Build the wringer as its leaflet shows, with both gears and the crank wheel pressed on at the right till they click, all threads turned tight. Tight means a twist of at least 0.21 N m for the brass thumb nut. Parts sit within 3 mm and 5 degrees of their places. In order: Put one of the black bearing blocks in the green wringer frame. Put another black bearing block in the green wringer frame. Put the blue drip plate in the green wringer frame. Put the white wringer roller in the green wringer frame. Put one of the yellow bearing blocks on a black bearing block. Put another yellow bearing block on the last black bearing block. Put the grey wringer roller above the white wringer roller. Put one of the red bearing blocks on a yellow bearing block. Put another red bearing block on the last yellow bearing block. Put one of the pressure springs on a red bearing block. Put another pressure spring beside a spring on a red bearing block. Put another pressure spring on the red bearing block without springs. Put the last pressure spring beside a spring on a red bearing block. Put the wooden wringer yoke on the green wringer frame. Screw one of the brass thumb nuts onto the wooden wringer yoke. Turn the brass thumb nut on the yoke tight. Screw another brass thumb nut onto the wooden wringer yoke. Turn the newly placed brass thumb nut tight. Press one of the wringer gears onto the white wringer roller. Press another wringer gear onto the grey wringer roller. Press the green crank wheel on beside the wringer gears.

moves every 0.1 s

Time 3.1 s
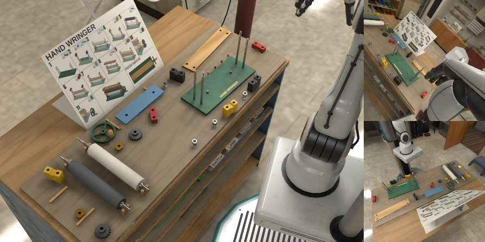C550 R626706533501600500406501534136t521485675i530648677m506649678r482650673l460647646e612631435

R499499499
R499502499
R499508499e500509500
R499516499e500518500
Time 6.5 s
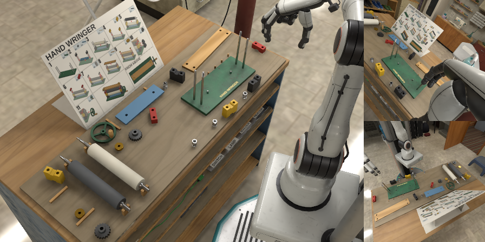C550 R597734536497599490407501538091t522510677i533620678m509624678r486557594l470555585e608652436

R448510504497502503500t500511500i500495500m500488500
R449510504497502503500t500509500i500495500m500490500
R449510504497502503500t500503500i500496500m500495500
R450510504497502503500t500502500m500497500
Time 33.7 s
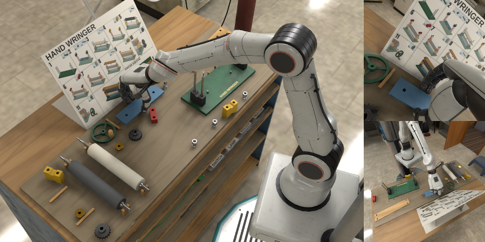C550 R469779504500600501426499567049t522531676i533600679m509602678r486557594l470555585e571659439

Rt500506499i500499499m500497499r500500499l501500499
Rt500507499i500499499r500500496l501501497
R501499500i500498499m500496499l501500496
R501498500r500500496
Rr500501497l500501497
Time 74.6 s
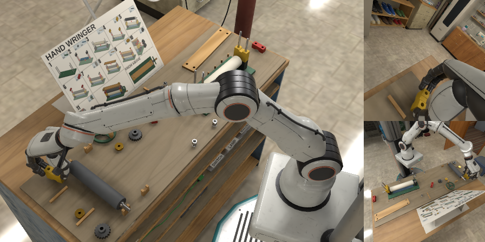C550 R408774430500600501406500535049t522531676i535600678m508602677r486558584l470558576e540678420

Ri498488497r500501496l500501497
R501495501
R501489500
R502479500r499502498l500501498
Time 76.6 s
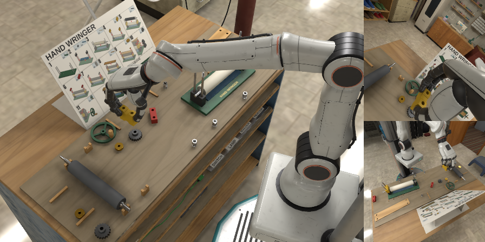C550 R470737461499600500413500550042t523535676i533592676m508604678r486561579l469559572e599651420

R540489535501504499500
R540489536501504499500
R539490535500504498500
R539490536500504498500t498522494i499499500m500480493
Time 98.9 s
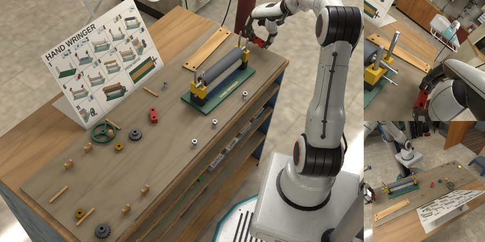C550 R588769579501600500428500569050t522530677i534601678m509601678r486558585l470557577e608664467

R483463478500499500500
R480462476r500501496l500501497
R479461475499499499500
R480462475499498499500
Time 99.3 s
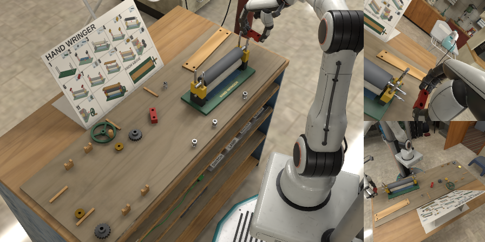C550 R579752569501600501427500569050t522530677i534601678m509601678r486558581l469558573e605657453

R480462475t501528493r499502498l500501499
R480461475
R480462476499499500500
R481467477
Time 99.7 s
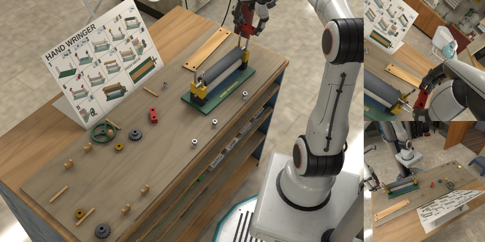C550 R571736559502600501426500568050t522530677i534601678m509601678r486560580l469559572e603653439

R484474480499499500500
R490491487
R496507494
R498509498
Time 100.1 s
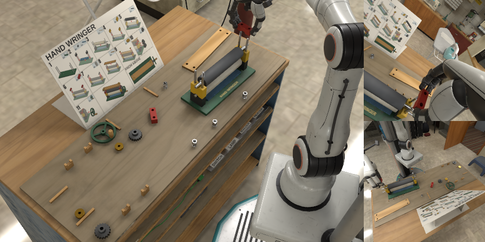C550 R567734554502600501426501567050t522530677i534601678m509601678r486560580l469559572e603652434

hold
hold
hold
R501502499500498500500
R501505499500497500500
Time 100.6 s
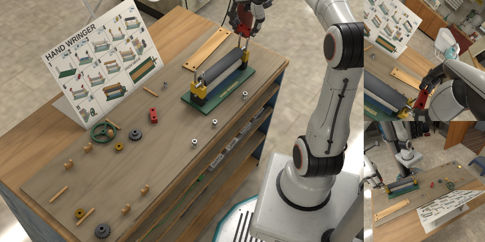C550 R567734554502600501426501567050t522530677i534601678m509601678r486560580l469559572e603652434

R501507499
R500507499
R500507499
R500508499
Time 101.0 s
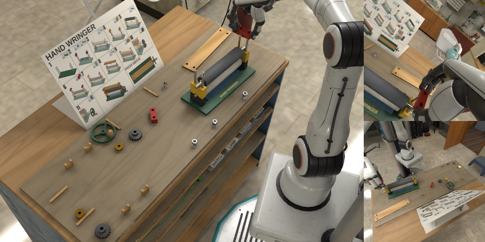C550 R567737554502600500424501565050t522530677i534601678m509601678r486560580l469559572e603652435

R500507499
R500506499
R500503499
hold
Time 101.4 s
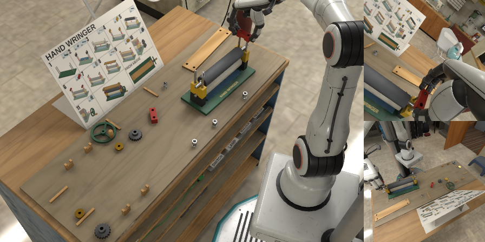C550 R567741554502600500424501565050t522530677i534601678m509601678r486560580l469559572e603652436

hold
R500510499
R500522499
R500527499
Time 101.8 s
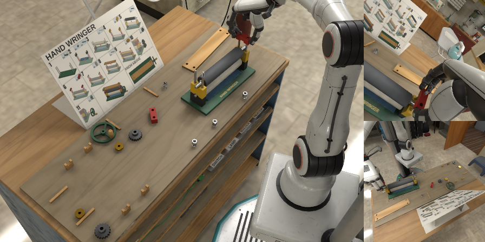C550 R567746554502600500424501565050t522530677i534601678m509601678r486560580l469559572e602652437

R500523499t501521496i499489498m500489497r500501499
R500517498t500507499i500496499m500496499
R500510499t500499500i500501500m500501500r500499500
R500504499t500499500i500502500m500501500r500499500
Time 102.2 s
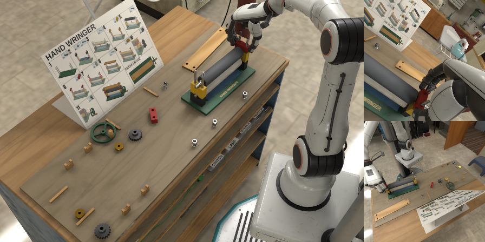C550 R567753554502600500424501565052t522529677i534602678m509602678r486560579l469559572e602653440

Rt500499500i500502500m500502500
Rt500498500i500502500m500502500
R500499499t500495500i500505500m500506500r500500502l500499502
Rt500494500i500506500m500506500r500497504
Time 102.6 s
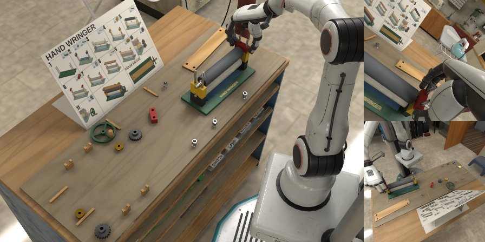C550 R567754554502600500424501565058t522526677i534605678m509605678r486559580l469559573e602653440

Rt500497500r500498508l501497507
Rr500499506l501499504
R500497499m500500499r500500504l502497505
R500487499r500500503l501498504
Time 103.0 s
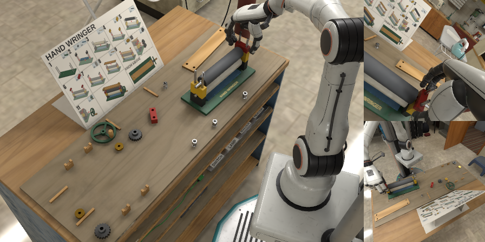C550 R567754554502600500424501565065t521523677i534610678m509610678r486557587l469556579e602653439

R499474499r500500503l501498504
R496462496500501500500m500501500r500500503
R490457491500502500500r500500503l500500502
R478467482500505500500r500500503l500501502
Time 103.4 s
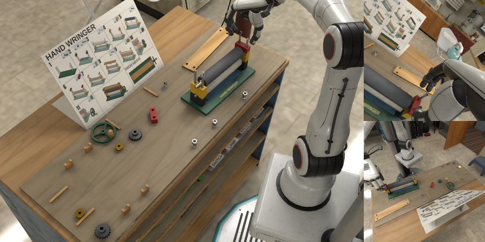C550 R565739552501600501425500566066t521523677i534610678m509610678r486557591l470554583e602652433

R467482473500508500500
R461493468500510500500
R460498468500510500500
R460500468499510501500
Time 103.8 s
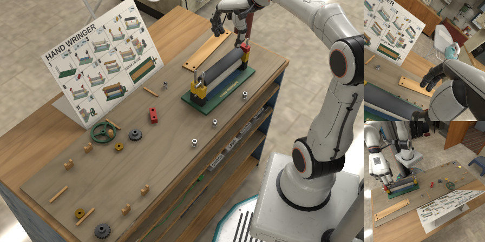C550 R549734540502600501436500576066t521523677i534610678m509610678r486557593l470555584e603650420

R460500468500510501500
R461499468500510501500
R460499467500510501500
R460500467499510500500
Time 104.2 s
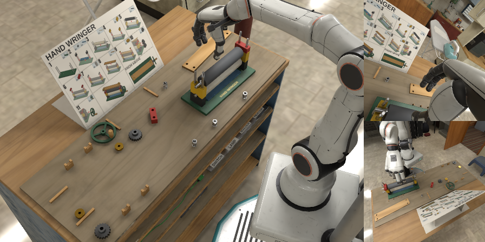C550 R533734528501600501447500585066t521523677i534610678m509610678r486557593l470555584e607651414

R460500468499509500500
R460500468499509501500
R460500468499510501500
R460501468500510501500
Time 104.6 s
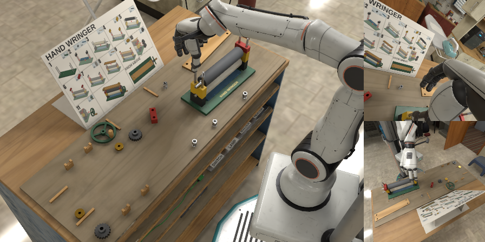C550 R513734512501600501462500593066t521523677i534610678m509610678r486557593l470555584e607650417

R460504468500510501500
R462512469499509500500
R464521472499508500500
R469530476499507501500
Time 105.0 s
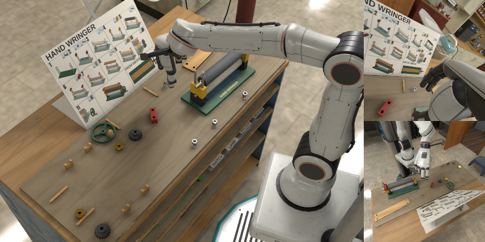C550 R496739499501600502476499597066t521523677i534610678m509610678r486557593l470555584e598651422

R475537479499506501500
R483542486499504501500
R490542492499503501500
R497536496
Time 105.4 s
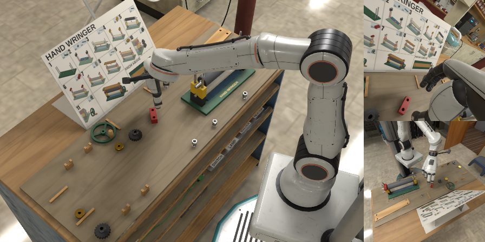C550 R487757493501600501483499599066t521523677i534610678m509610678r486557593l470555584e586653426

R501527499
R502512500
R502503500
hold
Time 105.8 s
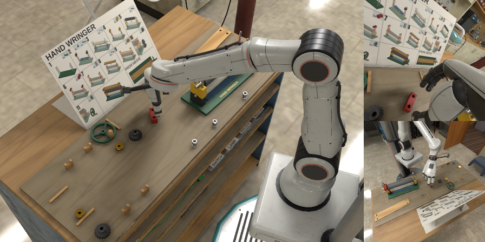C550 R487764492500600500483500599066t521523677i534610678m509610678r486557593l470555584e583653427

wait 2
R501499501
hold
R501499501
hold
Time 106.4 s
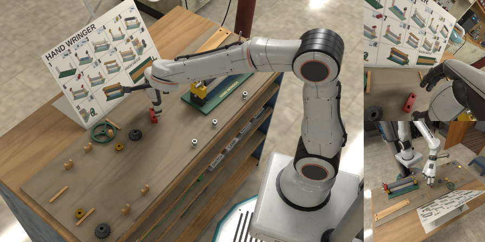C550 R487764493500600500483500599066t521523677i534610678m509610678r486557593l470555584e583653427

hold
hold
R499508499
R496518499
R495523499
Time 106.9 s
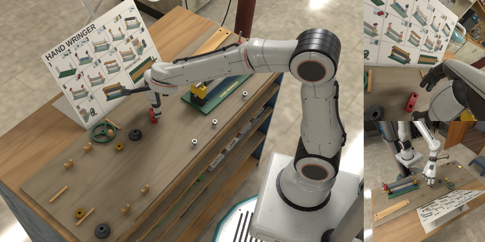C550 R486767492500600500483500599066t521523677i534610678m509610678r486557593l470555584e581654428

R495521499
R497517499
R499513499t500503500i500497500m500498500
R500511500t500505500i500495500m500495500
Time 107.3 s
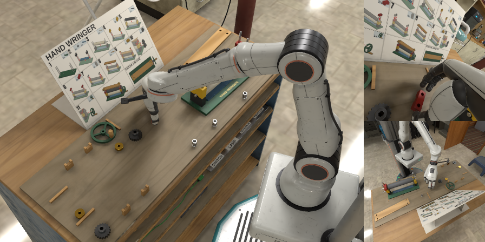C550 R484776492500600500483500599065t522524677i534610678m509610678r486557593l470555584e576656429

R501510500500500500500t500505500i500495500
Rt500505500i500495500m500495500
R501501500t500504500i500495500m500495500
Rt500504500i500495500
